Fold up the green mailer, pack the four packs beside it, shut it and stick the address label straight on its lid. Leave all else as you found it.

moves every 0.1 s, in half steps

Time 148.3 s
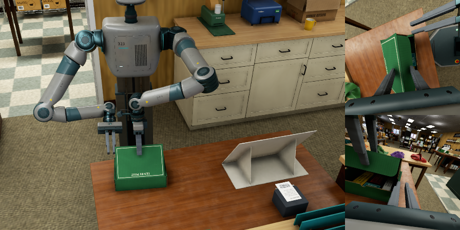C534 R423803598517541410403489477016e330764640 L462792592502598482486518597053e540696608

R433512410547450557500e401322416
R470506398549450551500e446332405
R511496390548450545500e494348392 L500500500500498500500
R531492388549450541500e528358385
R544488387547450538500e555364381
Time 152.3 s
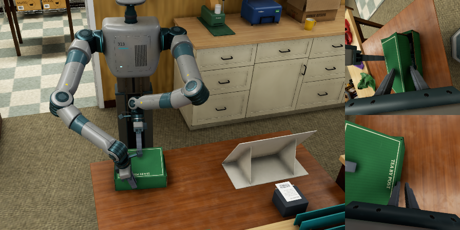C534 R458818560522596518513515402016e377720590 L462804597507583445489555583053e529711607

L500512518514498501500
L499506524528500504500
R498498502 L499504526536500505513e530472502
R484498490 L499504526538500506500e530470502
R466494479 L497502522538500506515
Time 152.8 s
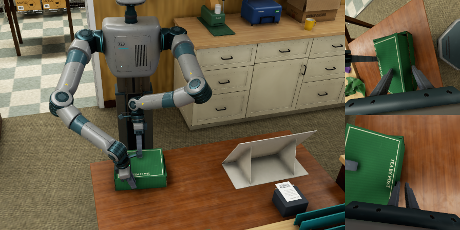C534 R457818559522596518513515402016e377720590 L461806601505593463488538592078e532709607

R448480467 L498502520538500506500
R442458463 L497500516538500506506
R457424473 L497508516538500506500
R478400487e473444490 L497512514534500505504
R494400499e482444490 L500520512530500504500
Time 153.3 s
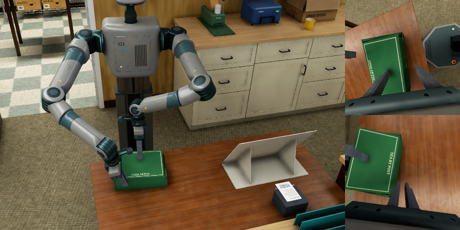C534 R448806553522596518513515402016e369714590 L461807603502599487487513598090e537705608

R500420502502500500500e491452492 L500526510526500503500
R500452502e499474496 L500532508520500502500
Re504492499 L501534506516500501500
L501536506
L501532506
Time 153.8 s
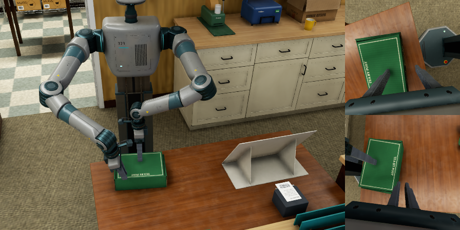C534 R448798554522596518513516402016e368708589 L461808604500600495486505599089e538706609

L501514506
L501486504
L502448492
L504408478e517432497
L506372460
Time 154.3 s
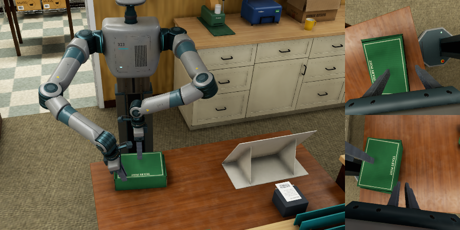C534 R448799552522596519513516402016e368708589 L461800601500600499487501599089e539702608

L508360451502500500490
L508356440
L509356435502500500483
L510358433e507416508
L510358435500500500484e502418509
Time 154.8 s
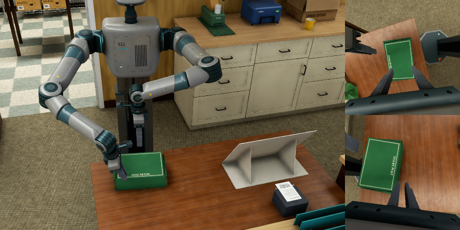C534 R448798553522596519513516402016e368708589 L463770588500600500487500599051e542683609

L509362438e500420510
L508370442498500500484
L507394455
L505420466500500500486
L504454480
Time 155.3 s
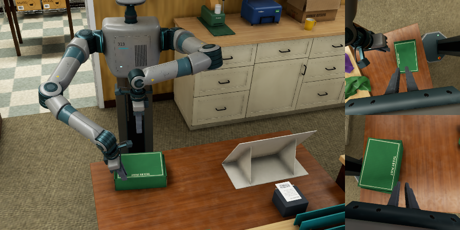C534 R448798553522596519513516402016e368708589 L464747578499600500487500599018e542669611

L502478492500500500494
hold
hold
L502498502
hold
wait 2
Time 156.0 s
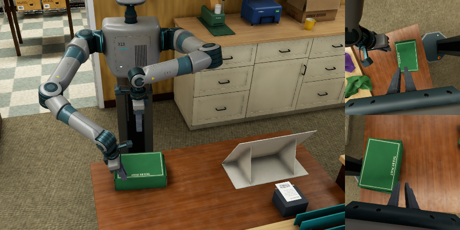C534 R448798553522596519513516402016e368708589 L465746577499600500487500599012e542667611

hold
L502500502
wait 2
L500522512494500499500
L497550522488500498500
L496586538480502496500
L494608548476502497500e500542492
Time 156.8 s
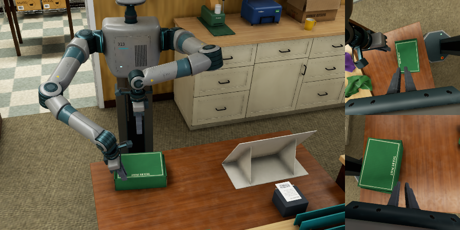C534 R448798553522596519513516402016e368708589 L464753579501600495487505599012e543670611

L493620554472502498500
L493626556470500498500
L493628556470500498500
L493628556470500498500
L493626556470502498500
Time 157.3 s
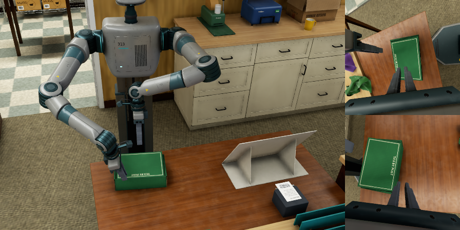C534 R448798553522596519513516402016e368708589 L463779590504596474487526596012e540683608

L491620555472502498500
L492602547476502497500e457596491
L494578538482500498500e466574495
L497546524488500500500
L500522512
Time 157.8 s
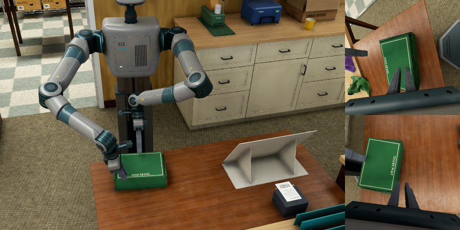C534 R448798553522596519513516402016e368708589 L461799599505591459489541590012e532701606

hold
hold
hold
L502508502510500500500
L502516502520500502500
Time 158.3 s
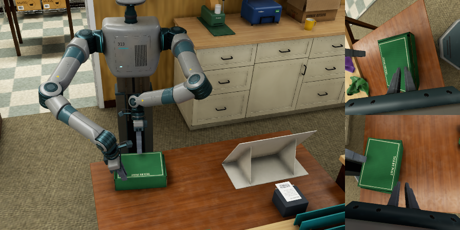C534 R448798553522596519513516402016e368708589 L461801599505592460489540591012e532703606

L502524500528500502500
L502526502532500505500
L500526502530500504500
L499524504528500504500
L499526504526500503500
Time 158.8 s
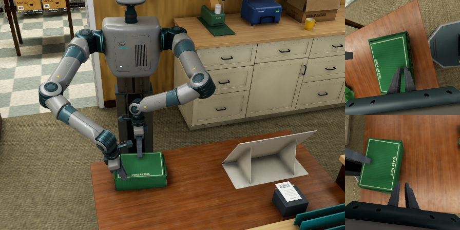C534 R448798553522596519513516402016e368708589 L462805599503598479488522597012e535702607

L499532504524500503500
L501536504522500503500
L501540504520500502500
L501546506520500502500
L501552506518498502500
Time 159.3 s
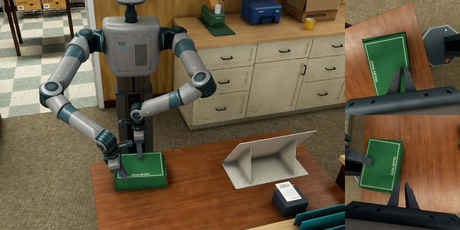C534 R448798553522596519513516402016e368708589 L461806599500600497488504599012e537702608

hold
L500500498500500500500
hold
R498500500
R500496502
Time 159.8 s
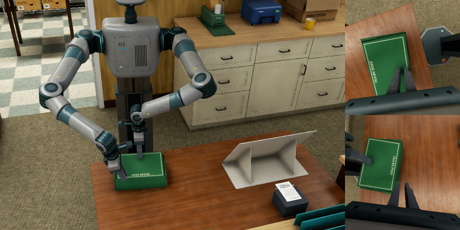C534 R448799553522596519513516402016e368708589 L461806599500600500489500599013e537702608

hold
hold
L500502502
L500500502
hold
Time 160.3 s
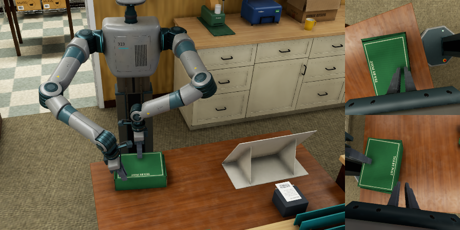C534 R448798553522596519513516402016e368708589 L461806599500600499489501599012e537702608

R497498505 L502494502
R486500520492500498500 L505478503498500502500
R472502537484500497500 L518460504495500503500
R452504564475500495500 L551460502486502509500
R435504585467500491503 L587472502476502516500
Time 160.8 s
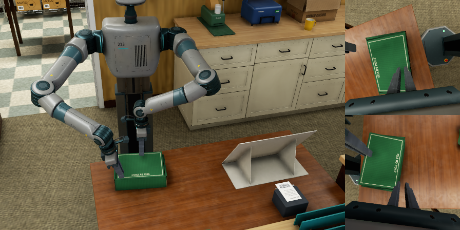C534 R444799557523597512513509401016e359707591 L464801598498600496489504599012e542699609

R424506603462500488500 L620490502469504522500e667498580
R420506612460500488507 L636498502464504527510e686508608
R418506618458498487500 L645502501463506529500e694520638
R419510616458498487507 L642508503464506527509e682530656
R436528599464498488500 L616530504471504523500e640544641
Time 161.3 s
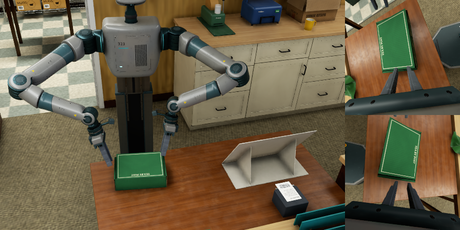C534 R427801579531594483513478403033e328707605 L491801598480594472489526596031e579700632

R458552575473500490507 L579556502478502516509e583554601
R482576545485500495500 L539578500486502509500
R498588520492500498504 L513590497493500503504
R509584508 L498584498
R512570502 L494570501
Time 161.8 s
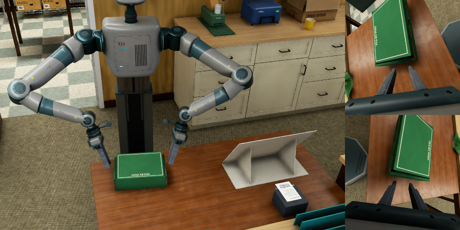C534 R422815588534590472512466407044e321721614 L501815598474589463488535593044e589712645

R513546505 L489544502
R519522506 L483522503
R523506505 L476506499
R523500505 L474500497
R518498504 L482498498
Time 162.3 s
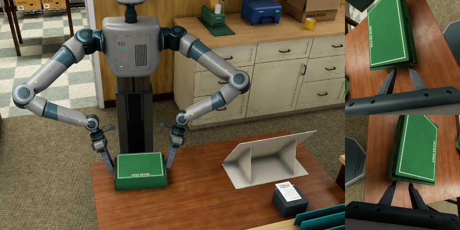C534 R427821589534589472512466407044e325726613 L497821598474589463488535593044e585718643

hold
hold
hold
hold
hold
R506494501505498497500 L496494501504500503500
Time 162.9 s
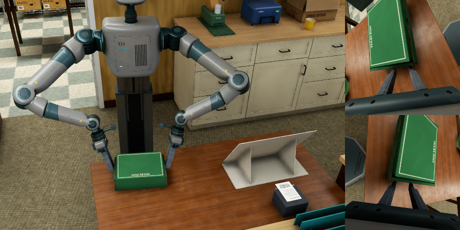C534 R427821589534590471512466407044e326727612 L497821598475589463488535593044e585718643

R506490499509498498500 L496490499509500504500
R505482495516498499500 L495482495516502503500
R506476493524500501500 L496476491523502505500
R505468487532500503500e530432455 L497468487532500505500
R506462483538500504500 L499464484538500506500
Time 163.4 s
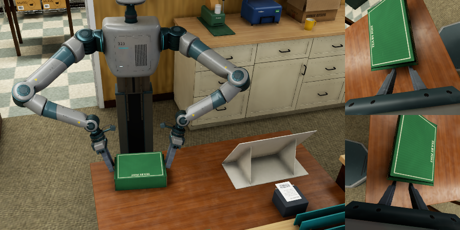C534 R427818588533593483512478403044e328720608 L497818596473593474488523597044e583710638

R506460479542500505500 L500460480542500505500e464426450
R507458477544500505500 L501458476543500507500e469452463
R505460475544500505500 L499458473543500507500e475482474
R508460473544500503500 L500460471543500507500e472500476
R506462471544500503500 L500464471543500507500
